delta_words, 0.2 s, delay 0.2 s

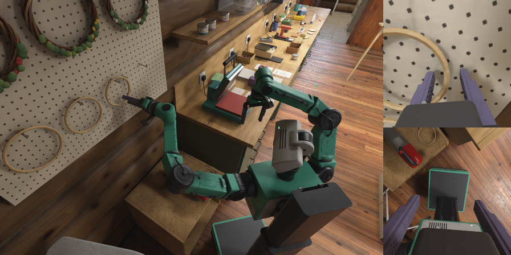R 286 645 704, 0 100 0, 98 0 20, 80. L -308 574 772, -89 4 46, 24 89 39, 36. Camera 1320, 0 70 71, 100 0 0

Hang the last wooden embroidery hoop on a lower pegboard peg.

R right 0 tipaway 0 L right 8 down 1 near 4
